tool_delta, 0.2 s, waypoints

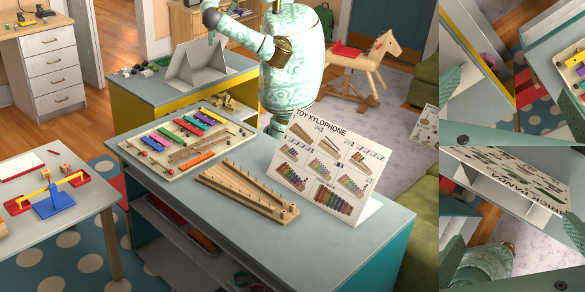R 64 743 2485, -41 91 5, 10 -1 100, 110. L -36 807 2201, 0 100 0, -8 0 -100, 110. Base. Camera 1127, 0 55 84, 100 0 0

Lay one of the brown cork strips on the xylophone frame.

R500500500500500501500 L501512505500500500500 B500500500
